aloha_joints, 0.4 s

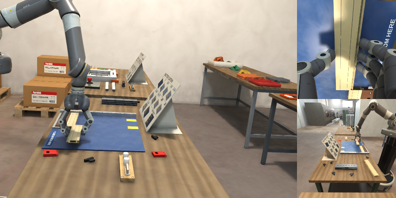R joints 17 55 -33 109 40 36 107, 406 -367 41, -4 -4 -100, -94 34 2, 46, tips 0 -35 175, 30 34 178, 0 34 178, -30 34 178. Torso joints 907. Base. Camera 44 -1709 541, 46 86 -23, 89 -46 9
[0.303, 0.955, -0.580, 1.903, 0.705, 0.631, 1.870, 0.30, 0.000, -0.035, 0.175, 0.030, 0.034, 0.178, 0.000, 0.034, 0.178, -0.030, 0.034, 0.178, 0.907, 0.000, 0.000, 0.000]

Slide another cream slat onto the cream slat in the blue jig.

[0.304, 0.974, -0.553, 1.910, 0.752, 0.588, 1.873, 0.20, 0.000, -0.021, 0.171, 0.030, 0.024, 0.176, 0.000, 0.025, 0.176, -0.030, 0.025, 0.176, 0.907, 0.000, 0.000, 0.000]
